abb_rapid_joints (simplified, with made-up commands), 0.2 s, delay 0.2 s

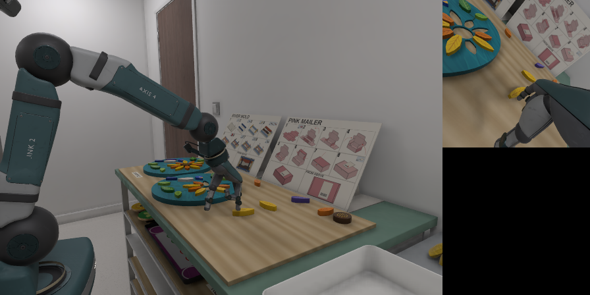R joints -16 6 115 36 -2, 497 142 57, -22 -8 -97, 93 29 -24, 61, tips 15 -5 124, 15 98 125, 7 44 74. Torso joints 482. Base. Camera 313 -607 362, 23 96 -17, 97 -24 -3
MoveAbsJ [-16.2,6.5,114.7,35.5,-1.7], v10, fine, tool0;
g_MoveTo 60.6;
Set_thumb [14.8,-5.0,124.2];
Set_index [14.6,97.8,124.8];
Set_middle [6.5,43.5,73.8];
Set_torso [481.9];
Set_base [0.0,0.0,0.0];

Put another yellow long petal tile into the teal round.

MoveAbsJ [-16.0,7.1,113.6,28.7,10.6], v150, fine, tool0;
Set_thumb [14.9,-4.9,124.3];
Set_index [14.7,97.9,124.8];
Set_middle [6.6,43.7,73.1];
